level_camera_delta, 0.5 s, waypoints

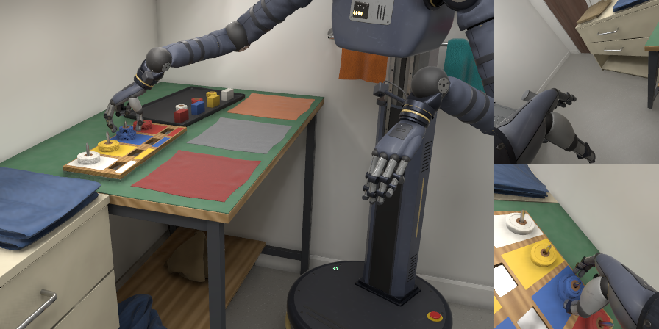R -353 541 1606, 0 100 0, -100 0 -2, 54, tips 15 12 124, 24 81 126, 6 82 125, -10 40 65, -22 39 59. L 280 483 1062, 0 100 0, 71 0 70, 96, tips 15 12 123, 21 -106 124, 4 -106 125, -13 -107 122, -28 -104 102. Base. Camera 596, 0 38 93, 100 0 0

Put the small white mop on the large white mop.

R504441513500501500499t500500500i500499500m500500500r500500500l500500501 B500500500
